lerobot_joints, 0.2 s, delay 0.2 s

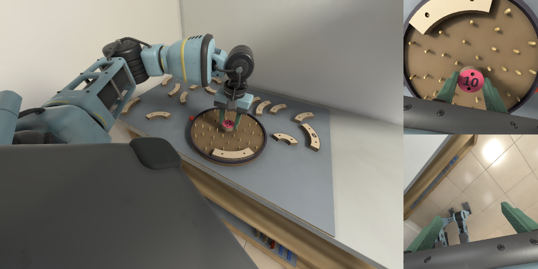R joints 153 74 -91 129 -67 105 -112, 376 -327 181, 0 0 -100, -17 -99 0, 110. L joints 132 57 -93 107 -86 91 -105, 513 295 70, 1 -1 -100, -41 91 -1, 44. Torso joints 267. Base. Head 52 47. Camera 205 63 407, 42 54 -73, 79 -62 0
{"right_j1.pos": 153.0, "right_j2.pos": 73.5, "right_j3.pos": -90.6, "right_j4.pos": 128.6, "right_j5.pos": -67.4, "right_j6.pos": 104.7, "right_j7.pos": -112.3, "right_grip.pos": 100, "left_j1.pos": 132.4, "left_j2.pos": 56.8, "left_j3.pos": -92.6, "left_j4.pos": 107.3, "left_j5.pos": -85.6, "left_j6.pos": 91.4, "left_j7.pos": -105.5, "left_grip.pos": 40, "t1.pos": 266.6, "forward.pos": 0.0, "left.pos": 0.0, "turn_left.pos": 0.0, "pan.pos": 52.0, "tilt.pos": 46.9}

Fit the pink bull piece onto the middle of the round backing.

{"right_j1.pos": 153.0, "right_j2.pos": 73.5, "right_j3.pos": -90.6, "right_j4.pos": 128.6, "right_j5.pos": -67.5, "right_j6.pos": 104.7, "right_j7.pos": -112.3, "right_grip.pos": 100, "left_j1.pos": 132.0, "left_j2.pos": 57.1, "left_j3.pos": -92.6, "left_j4.pos": 107.1, "left_j5.pos": -85.8, "left_j6.pos": 91.2, "left_j7.pos": -106.9, "left_grip.pos": 38, "t1.pos": 266.7, "forward.pos": 0.0, "left.pos": 0.0, "turn_left.pos": 0.0, "pan.pos": 52.0, "tilt.pos": 46.9}
